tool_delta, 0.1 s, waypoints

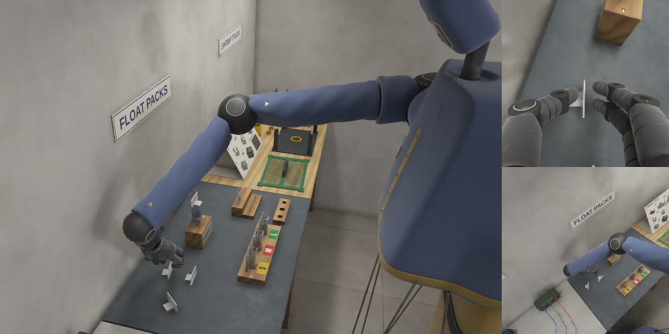R -261 1034 1116, 10 85 52, 99 -7 -8, 20, tips 0 -22 177, 15 20 178, -15 20 178. Base. Camera 1103, 1 50 87, 100 -3 0

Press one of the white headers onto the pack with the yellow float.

R482498526500500500499t500500500i500500500m500500500 B500501500
